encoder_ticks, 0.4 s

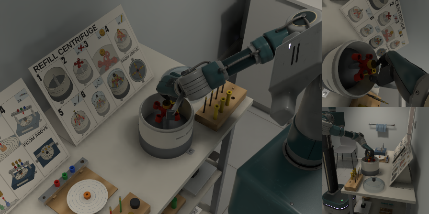R joints 86 49 -110 112 32 -70 65, 557 -185 149, 9 -37 -92, 98 18 2, 16, tips 15 25 125, 15 68 125, 7 44 69, -10 40 61, -22 40 55. Torso joints 750. Base. Camera -114 509 1169, 49 -47 -74, -68 -73 1
3031,2601,792,3325,2408,1252,2789,16,15,25,125,15,68,125,7,44,69,-10,40,61,-22,40,55,750,0,0,2048

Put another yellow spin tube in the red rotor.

3062,2646,802,3356,2450,1284,2726,17,15,25,125,15,69,125,7,44,72,-10,40,65,-21,39,58,750,0,0,2048
